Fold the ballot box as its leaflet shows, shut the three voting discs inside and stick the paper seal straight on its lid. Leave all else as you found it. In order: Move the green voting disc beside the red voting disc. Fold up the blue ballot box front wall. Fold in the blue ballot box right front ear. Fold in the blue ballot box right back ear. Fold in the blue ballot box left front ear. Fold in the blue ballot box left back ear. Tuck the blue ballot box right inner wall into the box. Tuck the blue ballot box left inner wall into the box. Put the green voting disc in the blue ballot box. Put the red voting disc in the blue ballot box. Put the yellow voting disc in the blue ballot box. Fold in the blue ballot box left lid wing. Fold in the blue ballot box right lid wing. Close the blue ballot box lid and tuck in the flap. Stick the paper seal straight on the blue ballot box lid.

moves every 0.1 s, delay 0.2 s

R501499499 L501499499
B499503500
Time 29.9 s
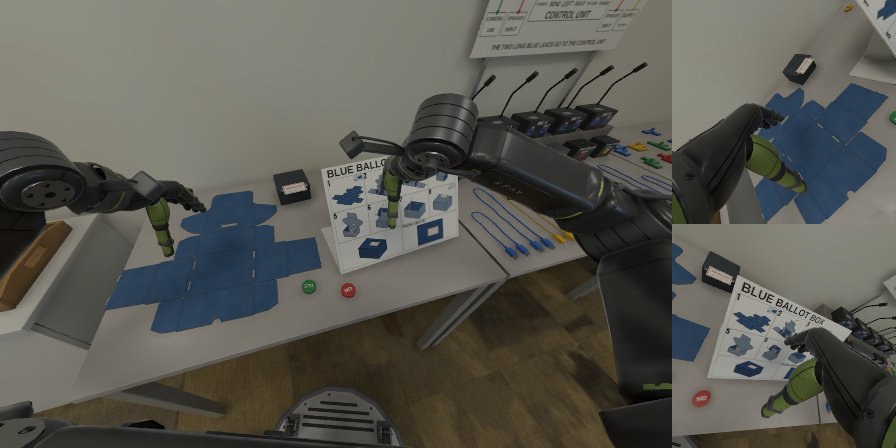C547 R532581339499600500505500600096t515488623i521606624m504606625r487607622l472604602e602557298 L430586324501600499495499400096t515512623i521394624m504394625r487393622l472396602e378576257 E503546

B496510501
B491519502
B486529503
B483538504
B479545505
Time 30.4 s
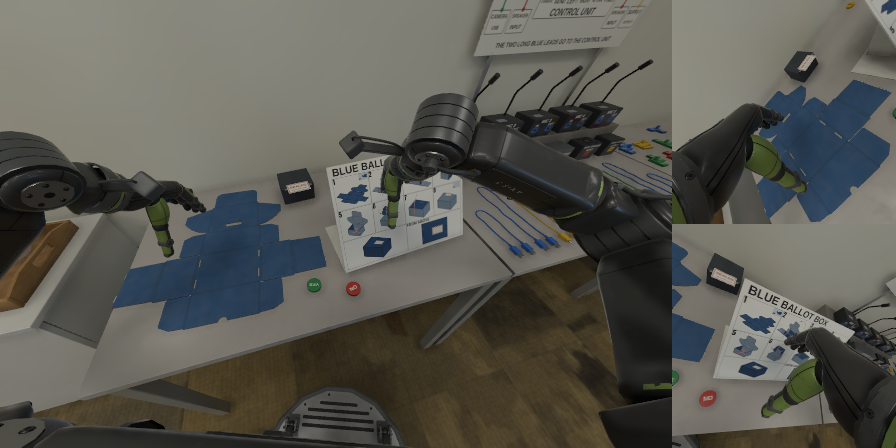C547 R532581338499600500505500600096t515488623i521606624m504606625r487607622l472604602e602557298 L429585323500600499495499400096t515512623i521394624m504394625r487393622l472396602e378576257 E503546

B476551506
B474556506
B474559506
B473560506
B472560507
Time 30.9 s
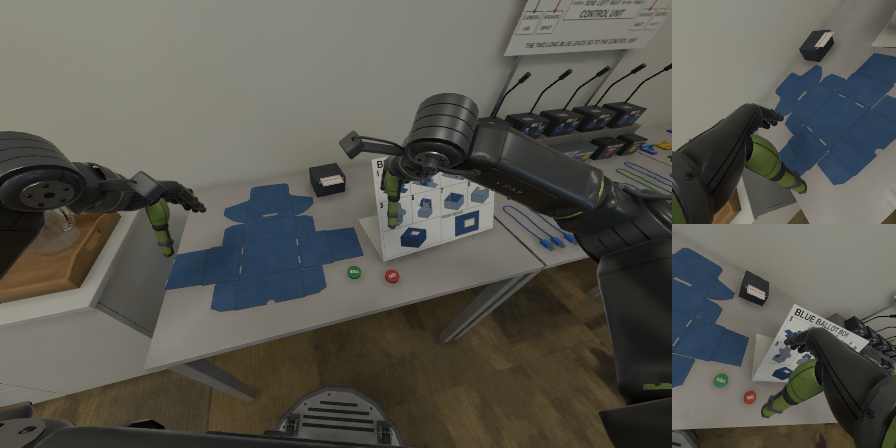C547 R532581339499600500505500600096t515488623i521606624m504606625r487607622l472604602e602557298 L430586324500600499495499400096t515512623i521394624m504394625r487393622l472396602e378576257 E503546

B473558507
B475555506
B477551505
B479545505
B483537504
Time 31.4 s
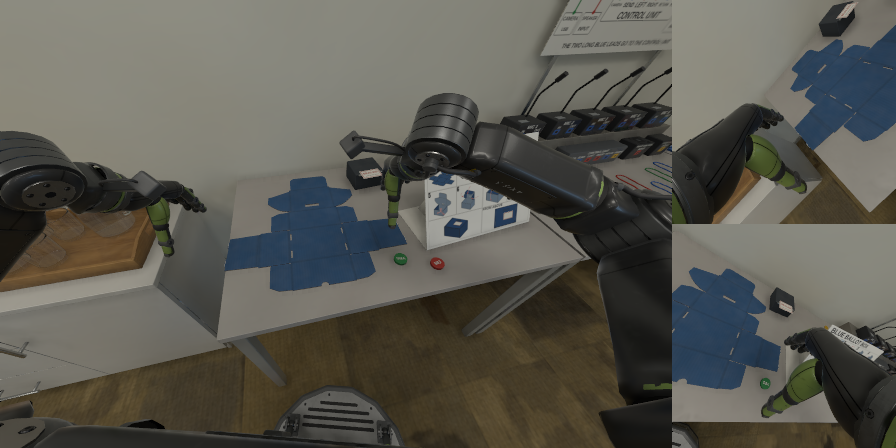C547 R532581339500600500505500600096t515488623i521606624m504606625r487607622l472604602e603557298 L430586324501600499495499400096t515512623i521394624m504394625r487393622l472396602e379576258 E503546

B487528503
B492519502
B496509501
hold
hold
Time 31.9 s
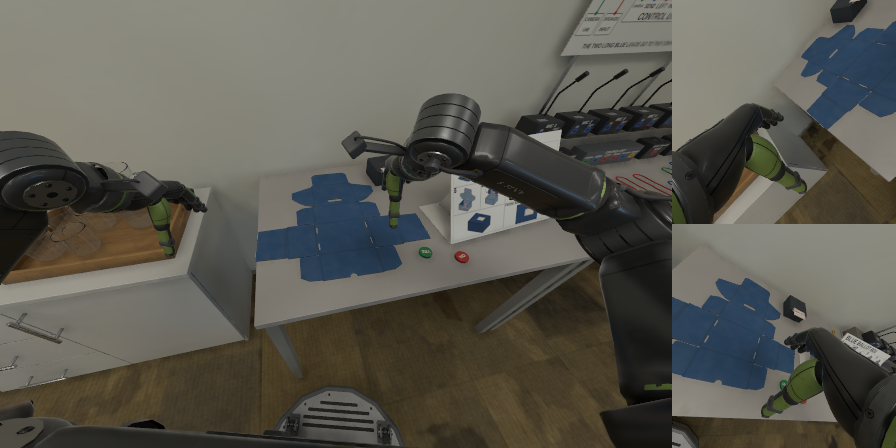C547 R533580339500600500505500600096t515488623i521606624m504606625r487607622l472604602e604558298 L431586324501600499495500400096t515512623i521394624m504394625r487393622l472396602e380576259 E503546

hold
hold
L498499498
hold
hold
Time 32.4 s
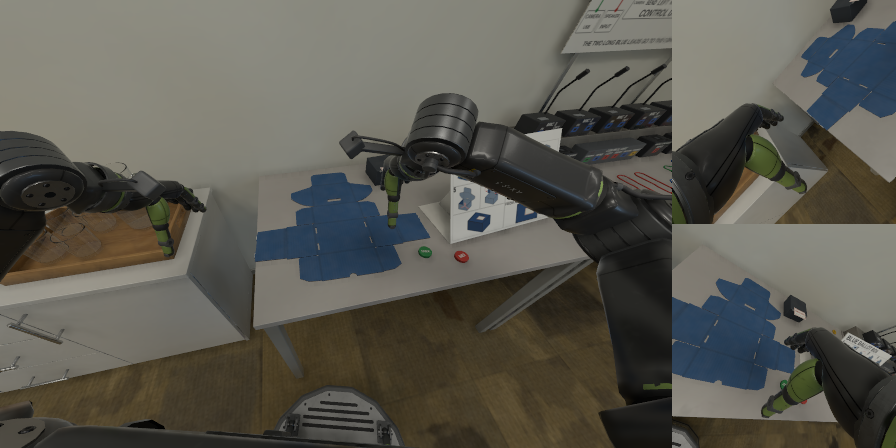C547 R532581339499600500505500600096t515488623i521606624m504606625r487607622l472604602e602557298 L430586324501600499495499400096t515512623i521394624m504394625r487393622l472396602e378576257 E503546

hold
R501499499
R499500498500500501500
R497501497498501504500
R494502496496502507500
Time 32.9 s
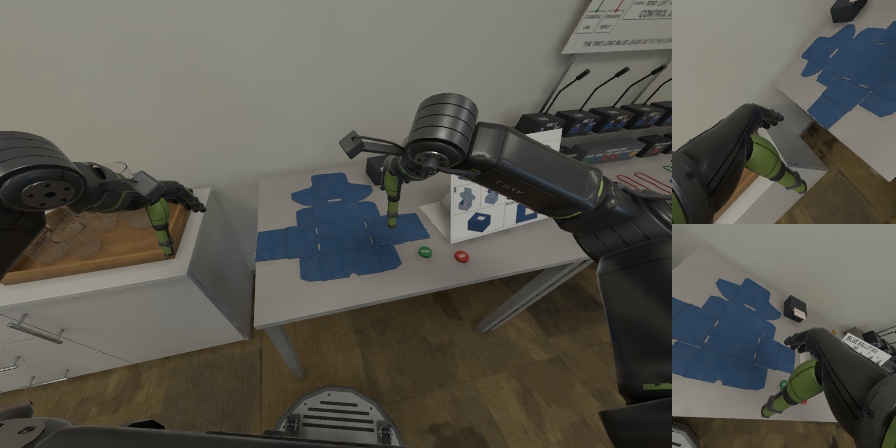C547 R532581339499600500505500600096t515488623i521606624m504606625r487607622l472604602e602557298 L430586324501600499495499400096t515512623i521394624m504394625r487393622l472396602e378576257 E503546

R492504494495503510500e501504499
R488505492493504513500e503503498
R485504490491505517500e502507498
R482503489488507520500e502510498
R480503487485509522500e504510497
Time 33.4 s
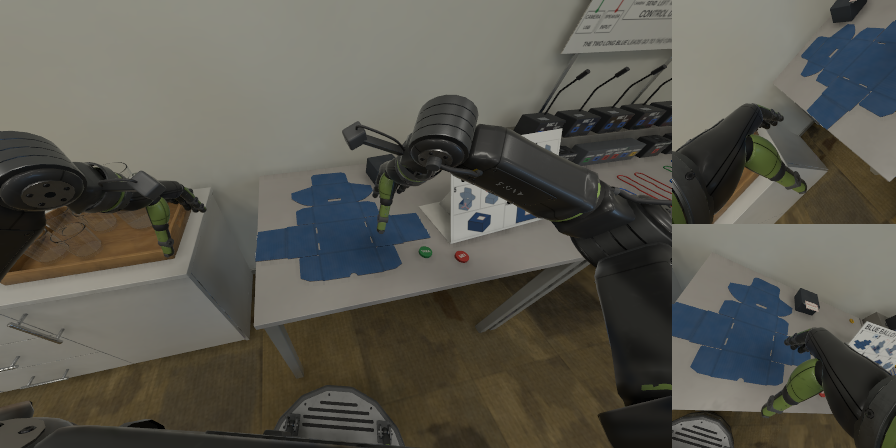C547 R525583335478597489510513599096t515488623i521606624m504606625r487607622l472604602e603560298 L430585324501600499495499400096t515512623i521394624m504394625r487393622l472396602e378576257 E503546

R478499485482510525500e504509496
R476496484479512527500e503513496
R476491484476515528500e505513495
R477486484472516530500e505514494
R478479486467518531500e506517493
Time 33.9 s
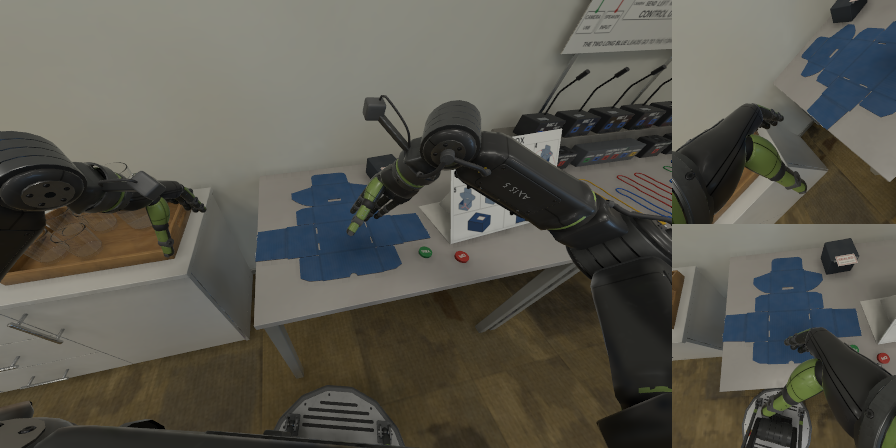C547 R510581327434568468514554583096t515488623i521606624m504606625r487607622l472604602e605566296 L430586324501600499495499400096t515512623i521394624m504394625r487393622l472396602e378576257 E503546

R481473490463519532500e505516493
R486468494459520532500e505516492
R492463499454520532500e507517490
R498460506450520532500e506517490
R505459513446519532500e506518489
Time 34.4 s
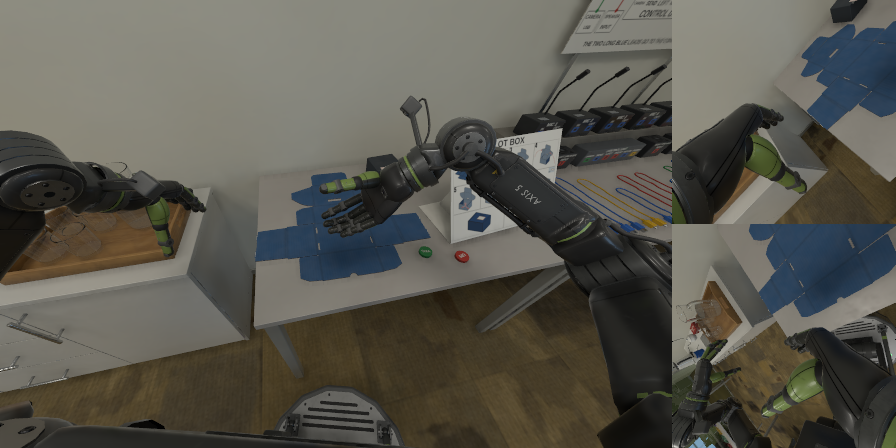C547 R500566323404502473493595531096t515488623i521606624m504606625r487607622l472604602e607573293 L430586324501600499495499400096t515512623i521394624m504394625r487393622l472396602e378576257 E503546

R513460519441516532500e505519488
R519463526438513534500e504519488
R521469531438510535500e502520489
R520477536441508536500e498520491
R519486539448508535500e496519493
